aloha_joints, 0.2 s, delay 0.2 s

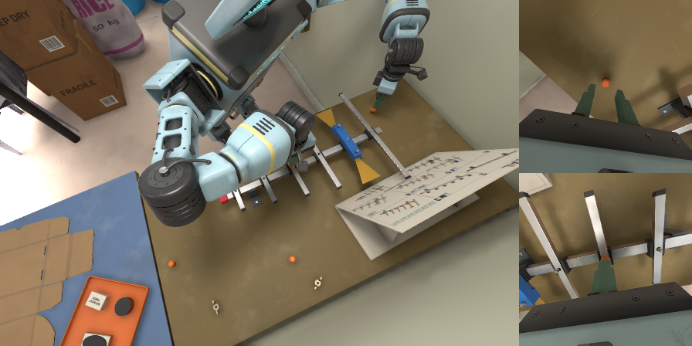R joints 148 44 -113 132 -77 75 -68, 375 -170 122, 0 0 -100, -50 -87 0, 0. L joints 131 50 -108 110 -86 79 69, 486 245 64, 0 0 -100, 17 -99 0, 36. Torso joints 361. Base. Camera 539 -465 779, -31 28 -91, 80 59 -9
[2.293, 0.874, -1.877, 1.928, -1.507, 1.376, 1.201, 0.33, 2.584, 0.765, -1.967, 2.303, -1.343, 1.309, -1.183, 0.00, 0.361, 0.000, 0.000, 0.000]

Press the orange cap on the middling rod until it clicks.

[2.292, 0.870, -1.877, 1.921, -1.505, 1.377, 1.198, 0.33, 2.554, 0.765, -1.986, 2.304, -1.382, 1.291, -1.178, 0.00, 0.361, 0.000, 0.000, 0.000]
